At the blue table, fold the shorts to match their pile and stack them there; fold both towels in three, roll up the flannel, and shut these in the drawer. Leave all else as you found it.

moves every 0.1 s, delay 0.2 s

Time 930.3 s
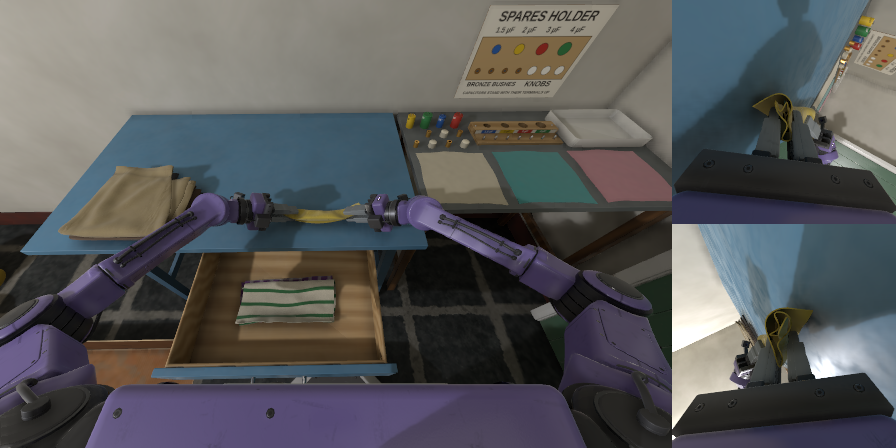C555 R510643360419547534537587469014e612603282 L473643361582548531539413530015e385604272 E500555

R501499499501499499508 L500498500501501501510
R502497499502497499516 L499497500503502501515
R502496499504496498500 L499495500504503501500
R502496500504496498500e500504498 L498496499504503501500
R501497500503497499500e500504498
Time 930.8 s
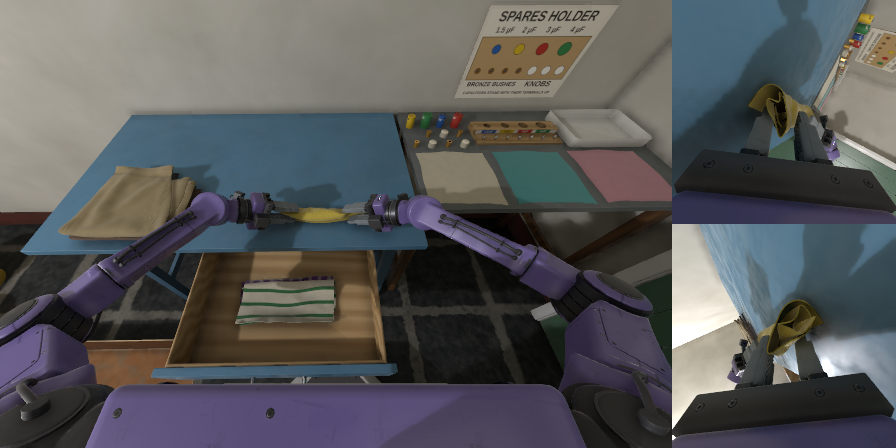C555 R511642360419547534539587471030e612603281 L473642361582548531540413528030e385604272 E500555

R501498500
R503499500 L497499500501501500500
R506499500500499500500 L494499500500501500500
R509499500 L491499500
R510499499 L490499500499501500500
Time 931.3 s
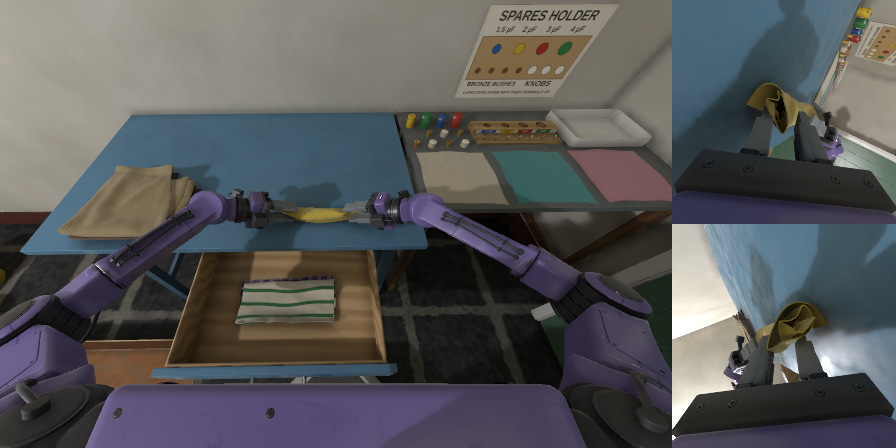C555 R511641360418547532541588475030e612604281 L472641361583547530542412524030e384604272 E500555

R510499499499499500500 L491499500
R509500499 L491500500
R509500500499499501500 L491499499500501499500
R509500500 L490499499
R510499500500499501500 L490499500499502499500
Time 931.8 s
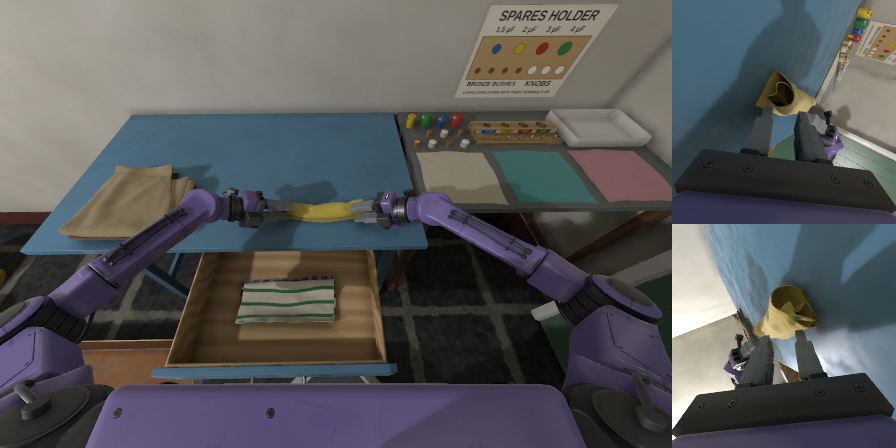C555 R516641360418548531541588475030e614603279 L468641361583548529542412524030e383603271 E500555

R510498499500499500503 L490499500499501500503e497494500
R512498499499499500500 L489499500e496492500
R514497499498500499500 L486497500498500501500e495491498
R516497500497501499500 L484497499498499501500
R516496499497501499500 L483496500497499501500
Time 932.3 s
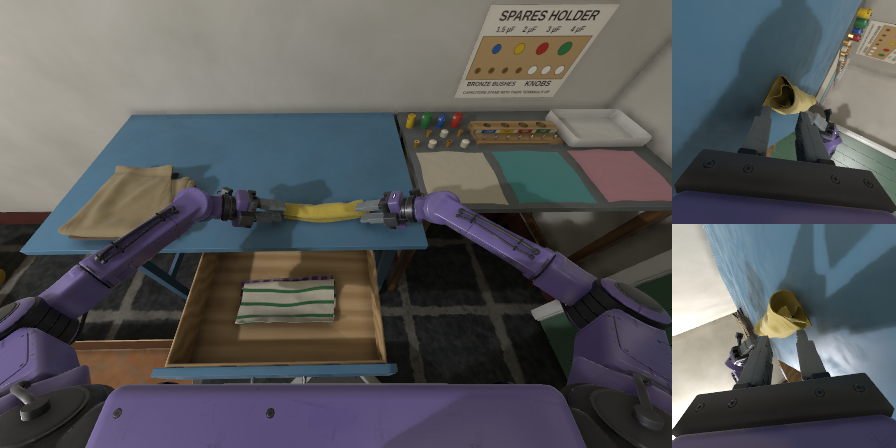C555 R520640360417547530541588475033e616603277 L464640361584547527542412524033e382601271 E500555

R516497500497501500500 L484497499497499501500
R516496499497501500500 L484496500497499500500
R516497500498501499500 L484497500497498500500
R516496499498501499500 L484497500
L489498499498499501500
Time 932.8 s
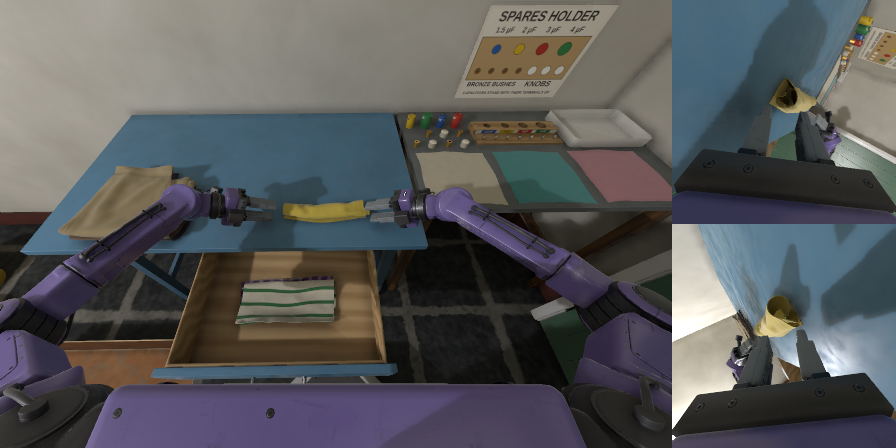C555 R527639359418549529541586470033e619600275 L456639361583549527542414529033e380599269 E500555

R506499500
hold
hold
hold
R498498501494502498503e498498505 L503497501495498502503
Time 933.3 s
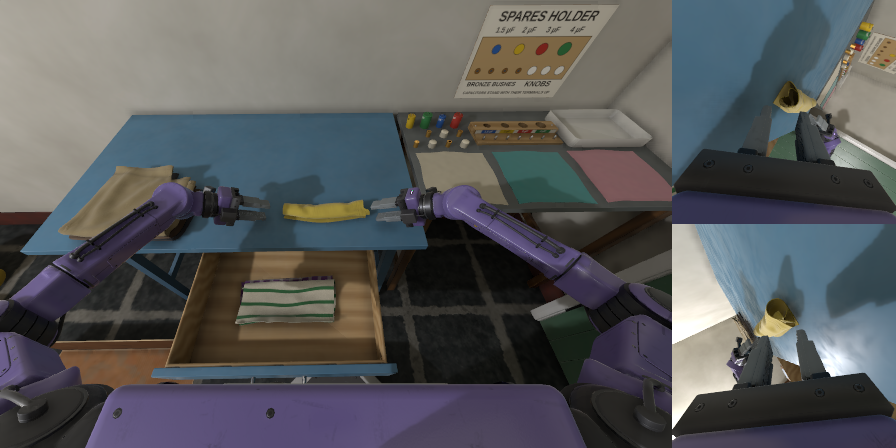C555 R530639359418550529542585469033e620599274 L453639360582551527542415531033e379597268 E500555

R496495502488504495506 L506495502489496505506
R495492503484505493500 L509492503484495507500
R495492504483505492503 L509492503483495507503
R495492503483504492500 L509492502483495507500
R494492503483504492500 L509492502483494507500
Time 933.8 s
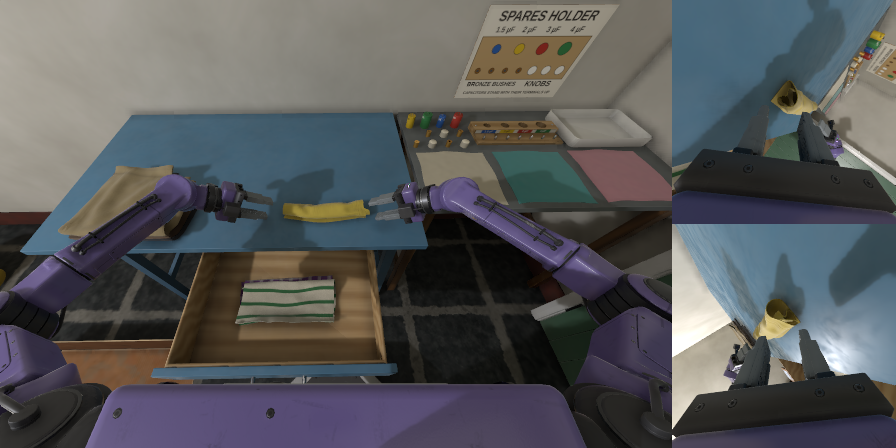C555 R529637360422558525544578456042e620596277 L455637361578558523545422543042e379595271 E500555

R494492502483505492500 L509492502483494508500
R494492502483505493505 L509491502483494508505
R495492502483505493500 L510491501483495507500
R495491503483505493503e483490520 L509491501483495507503e514493521
R495491503482504492500 L509492501483495507500
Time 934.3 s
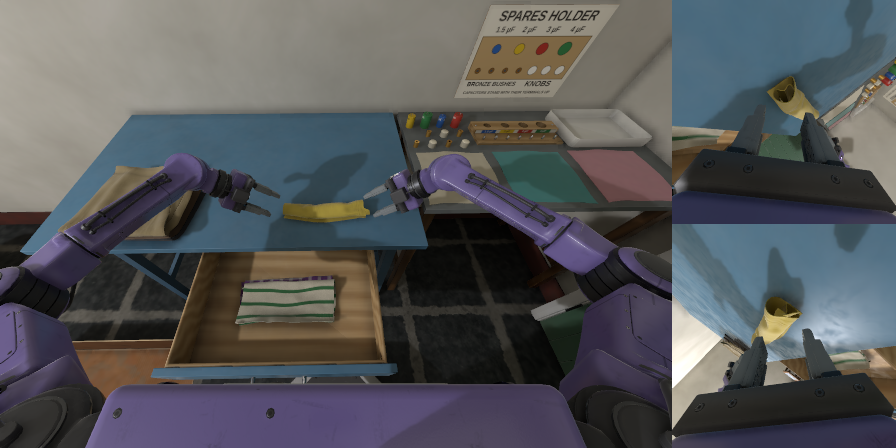C555 R527634361431571513548559435047e615590285 L459633362570571513548441564047e383591279 E500555

R494492502483505492503 L509492501483494508503
R492495503486507490500 L510495502486492509500
R490499503489510489503 L511498503489490511503
R489502503491512487500 L512502503491489513500
R489503503492512486503 L512503503492488514503
